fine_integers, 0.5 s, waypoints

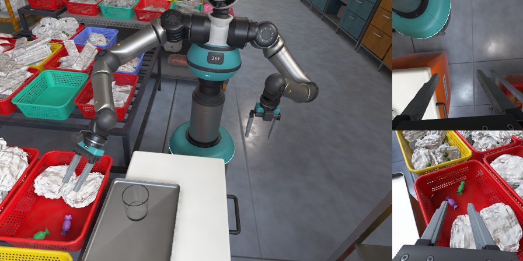R 557 -431 154, 61 -37 -70, -52 -85 1, 42. L 278 196 196, 0 0 -100, -1 100 0, 80. Camera 1062 -79 831, -77 3 -63, -4 100 9
55674,-43075,15439,26155,-7306,10913,4154,27832,19643,19613,-111,31384,-56,8000

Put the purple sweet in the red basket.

54333,-42249,19480,26185,-7340,10878,4154,27840,19642,19614,-111,31379,-53,8000
